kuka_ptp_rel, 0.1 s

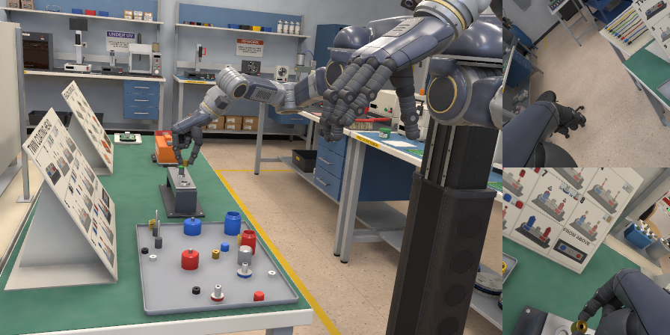R joints 75 71 -88 112 46 -73 48, 480 -313 1006, 0 1 -100, 98 -20 0, 4, tips 15 33 125, 16 59 126, 7 44 66, -10 42 58, -21 41 53. L joints 94 89 -45 112 94 -97 18, 361 380 1226, 0 0 -100, -100 0 0, 96, tips 15 12 123, 21 -106 124, 4 -106 125, -13 -107 122, -28 -104 102. Torso joints 641. Base. Camera 664 867 1314, -29 -92 -26, -96 28 8

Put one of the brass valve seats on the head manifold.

R: PTP_REL {A1 1.64, A2 0.34, A3 0.55, A4 -1.56, A5 0.03, A6 -0.20, A7 0.46}
R: GRIP(0.0)
L: PTP_REL {A1 -0.07, A2 0.20, A3 0.14, A4 -0.18, A5 0.14, A6 -0.09, A7 0.02}
SET_torso({t1 -1.3})
